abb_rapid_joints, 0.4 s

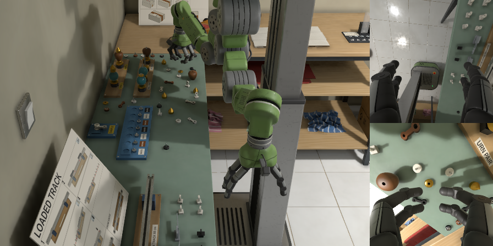R joints 61 2 8 102 121 146 102, 258 -522 55, 1 -1 -100, 74 -68 1, 29, tips 19 -23 130, 18 22 130, -18 23 130, -18 -22 131. L joints 94 -31 92 55 111 158 -160, 54 564 210, 0 0 -100, 100 7 0, 126, tips 18 74 147, 18 -74 147, -18 -74 147, -18 74 147. Torso joints 744. Base. Camera 230 1458 1016, 1 -83 -56, -100 0 -1
T_ROB_R: MoveAbsJ [61.5,2.3,8.1,102.0,121.5,146.3,102.4], vmax, fine, tool0;
T_ROB_R: g_MoveTo 28.9;
T_ROB_R: Set_thumb [18.5,-22.6,130.4];
T_ROB_R: Set_index [18.4,22.4,130.4];
T_ROB_R: Set_middle [-18.4,22.7,130.5];
T_ROB_R: Set_ring [-18.4,-22.5,130.9];
T_ROB_L: MoveAbsJ [94.3,-30.8,92.4,54.9,111.1,158.4,-159.5], vmax, fine, tool0;
T_ROB_L: g_MoveTo 126.1;
T_ROB_L: Set_thumb [18.4,74.0,146.6];
T_ROB_L: Set_index [18.4,-74.1,146.5];
T_ROB_L: Set_middle [-18.4,-74.1,146.5];
T_ROB_L: Set_ring [-18.4,74.1,146.5];
Set_torso [743.7];
Set_base [0.0,0.0,0.0];

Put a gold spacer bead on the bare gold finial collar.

T_ROB_R: MoveAbsJ [62.3,2.4,7.0,102.6,122.0,145.6,111.5], vmax, fine, tool0;
T_ROB_R: g_MoveTo 29.1;
T_ROB_R: Set_thumb [18.5,-22.5,130.4];
T_ROB_R: Set_index [18.4,22.6,130.5];
T_ROB_R: Set_middle [-18.4,22.0,130.6];
T_ROB_R: Set_ring [-18.4,-22.4,131.0];
Set_base [0.2,0.0,0.0];
